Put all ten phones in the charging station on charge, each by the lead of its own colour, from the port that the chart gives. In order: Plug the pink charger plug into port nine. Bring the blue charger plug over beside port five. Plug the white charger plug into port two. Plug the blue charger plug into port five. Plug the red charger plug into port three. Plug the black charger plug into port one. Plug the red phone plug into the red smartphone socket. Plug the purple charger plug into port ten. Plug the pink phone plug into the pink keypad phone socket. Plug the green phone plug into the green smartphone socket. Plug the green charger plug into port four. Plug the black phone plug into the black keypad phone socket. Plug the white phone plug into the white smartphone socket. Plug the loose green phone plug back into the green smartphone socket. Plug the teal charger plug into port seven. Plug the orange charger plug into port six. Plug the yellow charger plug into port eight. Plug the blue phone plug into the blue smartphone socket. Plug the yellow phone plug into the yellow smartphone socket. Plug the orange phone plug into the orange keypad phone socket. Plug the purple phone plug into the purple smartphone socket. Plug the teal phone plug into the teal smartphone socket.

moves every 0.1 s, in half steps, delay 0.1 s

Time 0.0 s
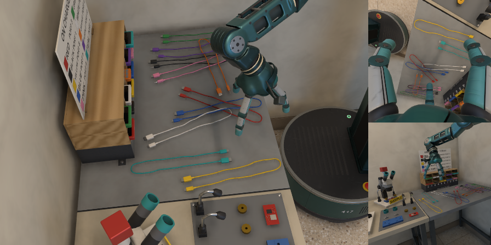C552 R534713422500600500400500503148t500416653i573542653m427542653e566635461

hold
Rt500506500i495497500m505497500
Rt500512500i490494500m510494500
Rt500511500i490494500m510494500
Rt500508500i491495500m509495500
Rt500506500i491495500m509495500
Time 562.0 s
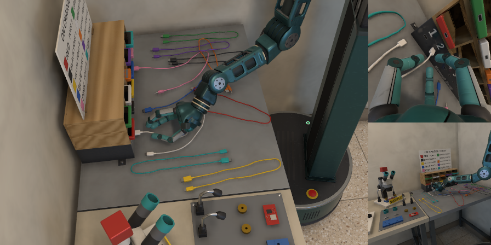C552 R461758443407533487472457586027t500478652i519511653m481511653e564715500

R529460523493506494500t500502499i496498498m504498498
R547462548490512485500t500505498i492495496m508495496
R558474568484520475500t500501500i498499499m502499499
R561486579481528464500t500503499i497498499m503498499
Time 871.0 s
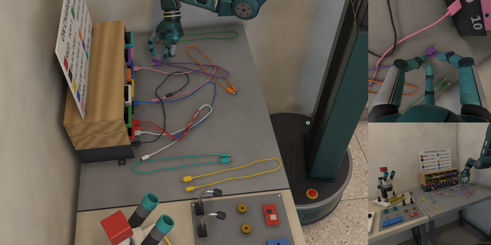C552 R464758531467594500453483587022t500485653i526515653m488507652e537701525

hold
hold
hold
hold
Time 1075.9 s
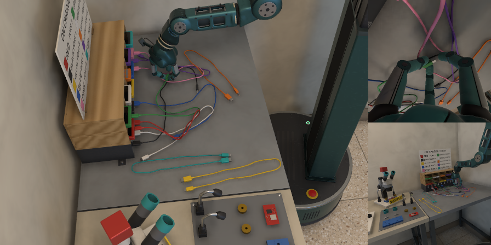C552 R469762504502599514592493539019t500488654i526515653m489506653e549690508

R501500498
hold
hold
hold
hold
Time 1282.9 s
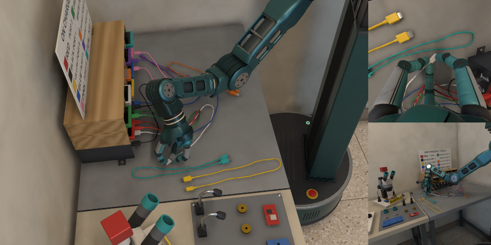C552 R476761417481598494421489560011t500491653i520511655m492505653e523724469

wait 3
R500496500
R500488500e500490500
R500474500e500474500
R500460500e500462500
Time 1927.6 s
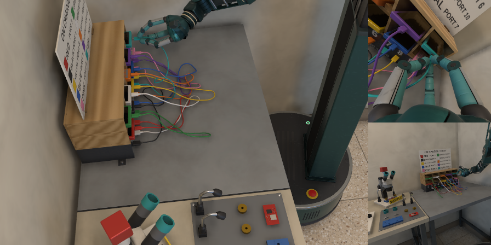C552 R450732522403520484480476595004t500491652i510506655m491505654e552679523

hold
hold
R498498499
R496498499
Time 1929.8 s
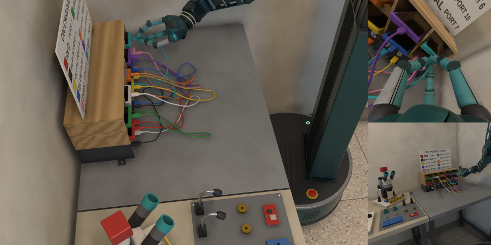C552 R450732521403520484480476595004t500491652i510506655m491505654e551679523

R498500499
hold
R496500501
hold
hold
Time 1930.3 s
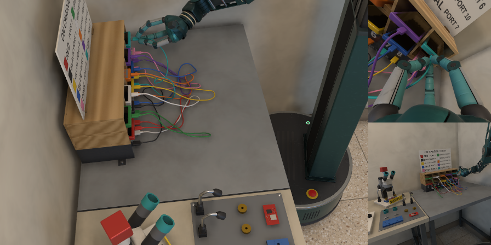C552 R449732521403520484480476595004t500491652i510506655m491505654e550679524

R496500499
R494500498
hold
hold
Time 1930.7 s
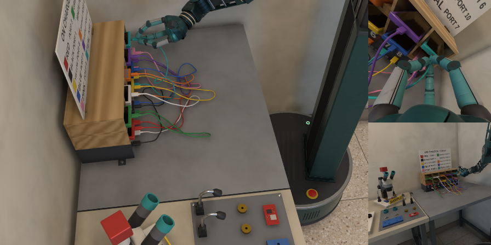C552 R449732521403520484480476595004t500491652i510506655m491505653e550679524

hold
Rt500501501
hold
hold
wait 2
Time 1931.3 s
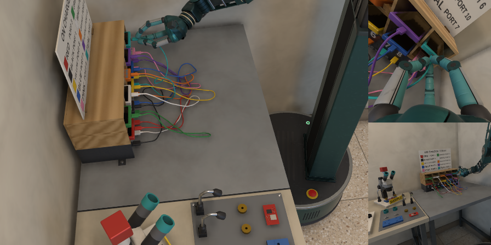C552 R449732521403520484480476595003t500492653i510506655m491505654e550679524

R494498500
hold
hold
R494498500
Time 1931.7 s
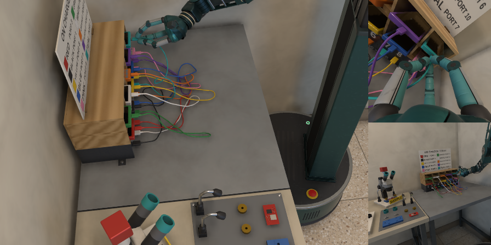C552 R449732521403520484480476595003t500492653i510506655m491505654e550679524

R494500500
hold
R492500500
hold
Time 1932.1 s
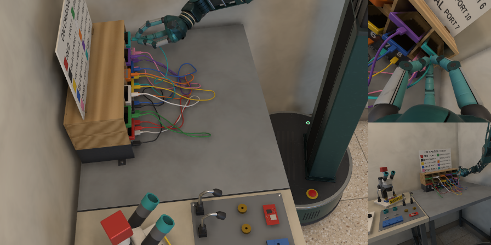C552 R449732521403520484480477595003t500492653i510506655m491505653e550678524

hold
R491498502
hold
hold
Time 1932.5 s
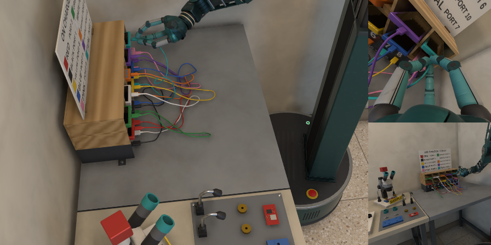C552 R449732521403520484480477595003t500492653i510506655m491505653e549678524

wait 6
R491498502
hold
R489498503
hold
R489500503t500500499
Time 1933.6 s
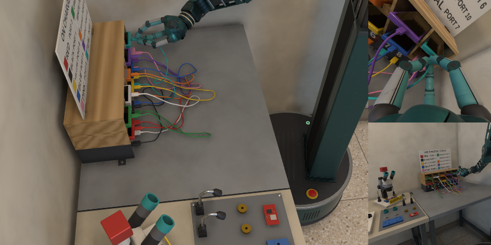C552 R449732521403520484480477595003t500492653i510506655m491505653e549678524

R489500501t500499498
Rt500498499
R490496499t500499498
Rt500500499
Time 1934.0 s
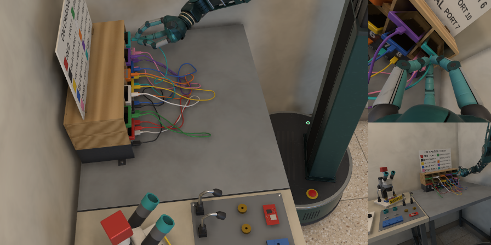C552 R449732521403520484480477595004t500490651i510506654m491505653e549678524

R489496501t500501500
R489498501
hold
hold
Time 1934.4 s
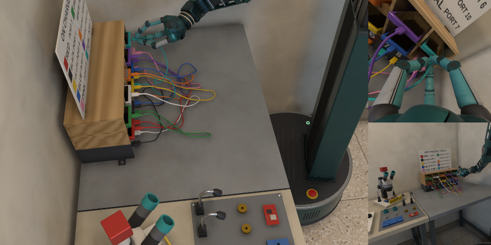C552 R448732521403520484480477595004t500491652i510506654m491505653e549678524

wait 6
R492498500t500501502
R494498500t500502502
R494498500496500501500t500503502
R493498502492500500500
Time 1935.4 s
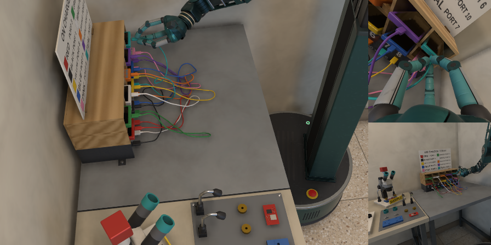C552 R449732521403520484480479596003t500492654i510506655m491505654e549678524

R493498502487500501500t500501499
R493496504487500501500t500498498
hold
R493498502t500500499
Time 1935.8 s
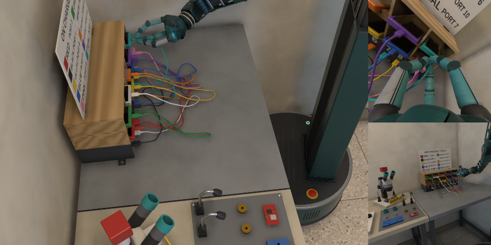C552 R449732521403519482479485597004t500491653i510506655m491505653e546677526

Rt500501499
Rt500503499
hold
Rt500503499m502499499
hold
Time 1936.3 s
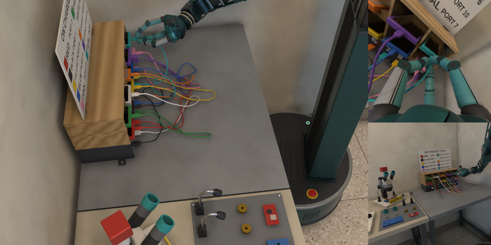C552 R449732521403519482479485597004t500492652i510506655m491505653e546677526

hold
hold
R494498500
hold
R492498500
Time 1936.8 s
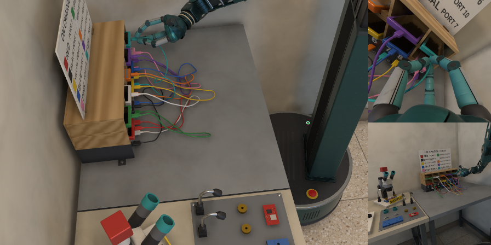C552 R449732521403519482479485597004t500492652i510506655m491505653e546677526

hold
R491500502
hold
R489500501
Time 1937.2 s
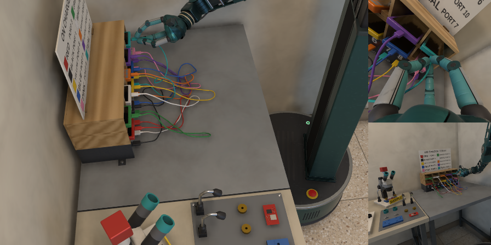C552 R448732521403519482479485597004t500492652i510506655m491505653e546676526

R490500499
R490498499
R488496499t500499501
R487496501
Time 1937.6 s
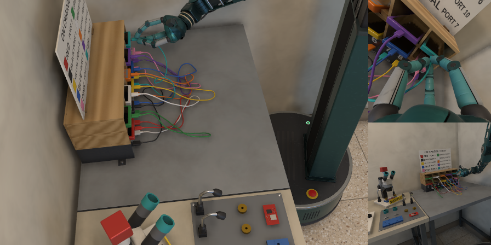C552 R448732521403519482479485597004t500492652i510506655m491505653e545676526

Rt500499501
hold
Rt500501499
Rt500503498
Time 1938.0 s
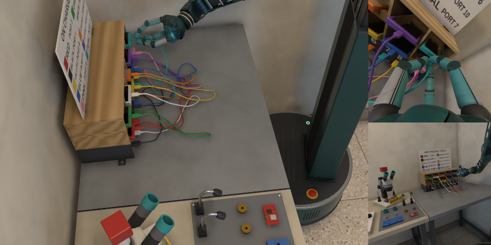C552 R448732521403519482479485597005t500490653i510506655m490506654e545676526

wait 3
Rt500501500
hold
hold
Rt500502499m503498499
R496500501t500503499
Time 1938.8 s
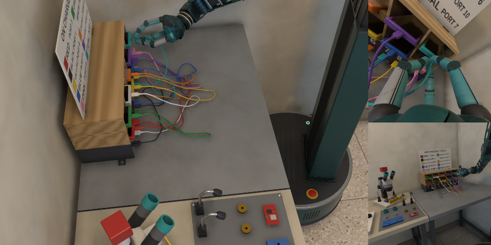C552 R447732521403519482479485597005t500491653i510506655m489506654e545676526

R498500501
hold
R498500499
hold
hold
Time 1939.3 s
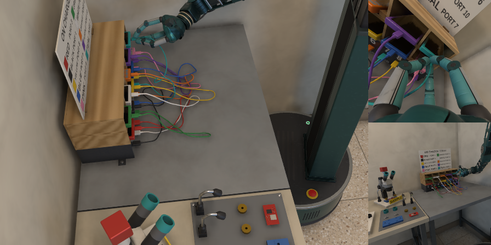C552 R447732521403519482479485597005t500492653i510506655m489506654e545676526

Rt500494499i504503500m496503500
hold
Rt500494499i505503500m495503500
Rt500493501
Rt500496501i501501499m499501499
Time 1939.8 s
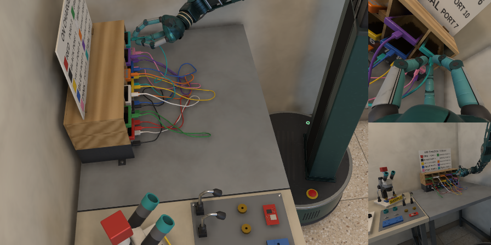C552 R447732521403519482480485597016t500485652i514508654m485509654e545676526

R502500501
Ri500500499
Rm500500499
Ri501500499
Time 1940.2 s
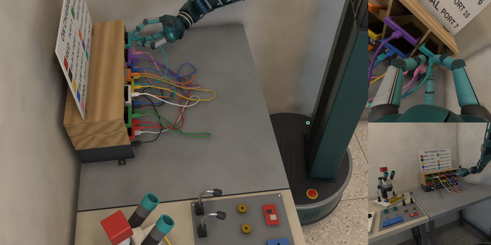C552 R447732521403519482479485597019t500482653i515509653m485509652e545676526

hold
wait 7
R504500501506500502500
R506502502515500504500
R508502500527500506500
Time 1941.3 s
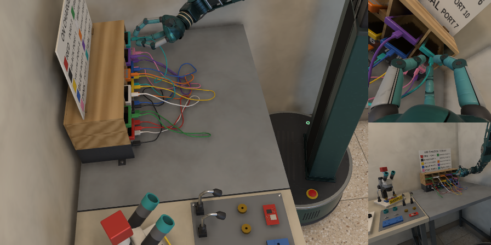C552 R448732521403518483480482596019t500482653i515509652m485509652e547677525

R506500500539502509500
R506500500546502513500
R504500501548502514500
R502502499547502511500
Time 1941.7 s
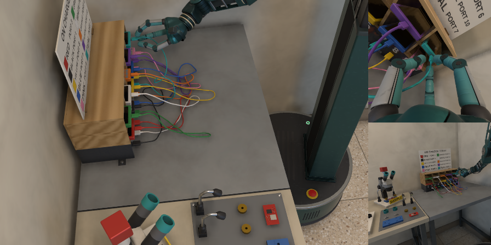C552 R449732522402515489483453587019t500482653i515509652m485509652e554681520

R501502498543502510500
R500500500533500509500
R500500500521500506500
R500500500510502503500
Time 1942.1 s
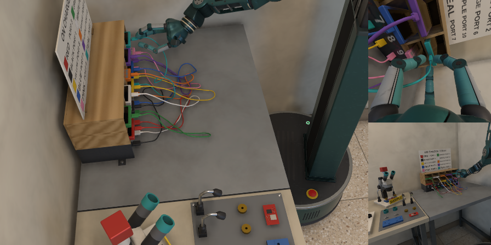C552 R449732522401510493488430571019t500482653i515509652m485509652e558682518

hold
R500500500500500500500
hold
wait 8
Rt500507500i495497500m505497500
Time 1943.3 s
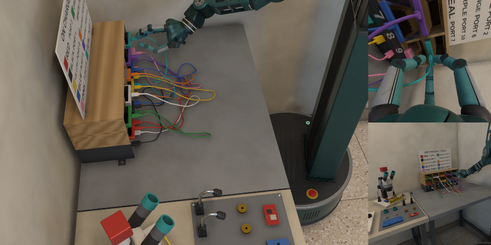C552 R449732522401510493488428569019t500482653i515509652m485509652e558682517

hold
Rt500508499i495497500m505497500
Ri495497500m505497500
Rt500503500
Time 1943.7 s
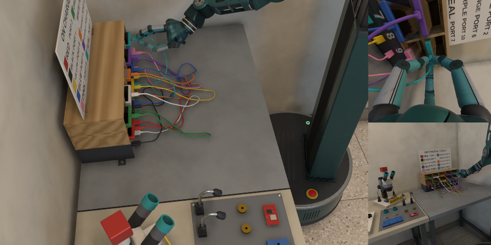C552 R449732522401510493488428569005t500491652i510506653m490506653e558682517

Rm505497499
Ri496498498m506496498
Rt500502500i495497498m507496498
Rt500502499i493496497m508496497
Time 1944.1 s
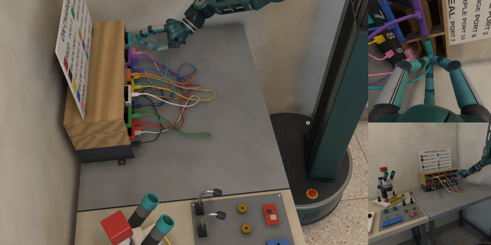C552 R449732522401510494488428569002t500491653i509505653m492505654e559682517

Rt500503498i492495496m508495495
Ri491495495m506496496
Rt500504497m505497496
R498500499
hold
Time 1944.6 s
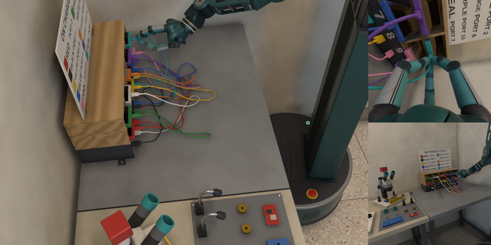C552 R449732522401510494488428569001t500492652i508505653m492505653e558682517

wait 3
R498500499
R496498499
R494498500
hold
R492500500
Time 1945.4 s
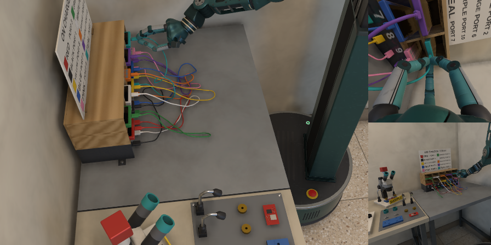C552 R449732522401510494488428569001t500492652i508504653m492505653e558682517

hold
R490500497t500500501i499500500m501499500
R488500497t500500502i499499499m502499500
R488498497m503498500
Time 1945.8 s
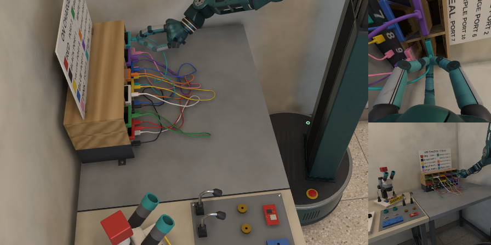C552 R449733522401510494488428569002t500491653i508505653m492505653e558682518

R486496498i498499498m504498499
R484496500t500501500i497498498
Rt500502498i495497497
hold
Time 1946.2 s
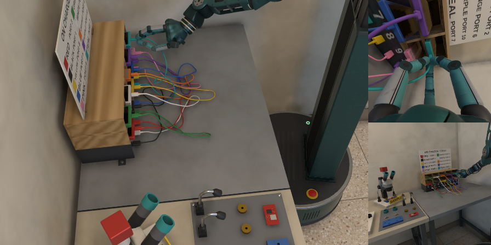C552 R448733522401510494488428569002t500491653i508505652m493504653e557682518

hold
hold
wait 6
R488498499
hold
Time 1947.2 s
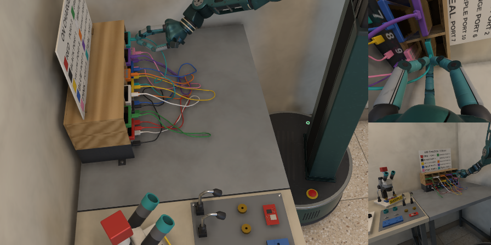C552 R448732522401510494488428569002t500491653i508505652m493504653e557682518

R488496499
hold
R486496498
hold
